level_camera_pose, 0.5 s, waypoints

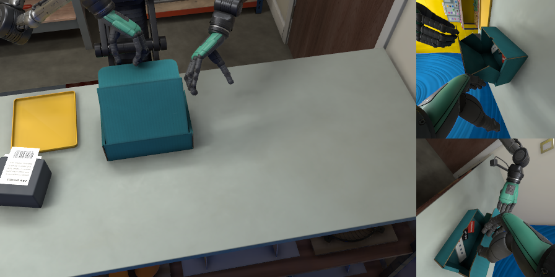R -213 875 869, -9 89 -44, 99 14 8, 30, tips 15 24 124, 21 69 125, 5 69 125, -12 70 121, -28 72 110. L 18 927 822, 29 62 -72, 94 -4 34, 91, tips 15 7 124, 20 -99 126, 4 -99 125, -13 -107 122, -28 -102 104. Base. Camera 1885, 1 82 57, 100 -1 0
R447719467491589456599514508030t500500500i500500500m500500500r500500500l500500500 L505732455529562428594496534091t500500500i500500500m500500500r500500500l500500500 B500500500

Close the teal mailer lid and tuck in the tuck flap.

Rm499501501 L497727438543580458584481551090r500507500l500502501
